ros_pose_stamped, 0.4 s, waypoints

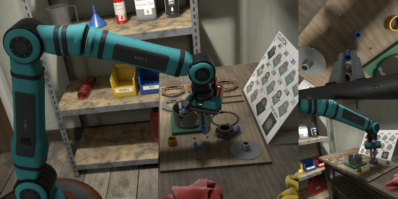R 712 -163 96, 0 0 -100, -73 69 0, 12. Camera 401 -1146 793, 12 87 -48, 97 -20 -13
pose: {position: {x: 0.7122, y: -0.1634, z: 0.0960}, orientation: {x: 0.395, y: -0.919, z: 0.001, w: 0.002}}
gripper: {position: 0.0122}

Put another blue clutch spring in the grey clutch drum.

pose: {position: {x: 0.7231, y: 0.0147, z: 0.1343}, orientation: {x: 0.395, y: -0.919, z: -0.001, w: 0.002}}
gripper: {position: 0.0098}
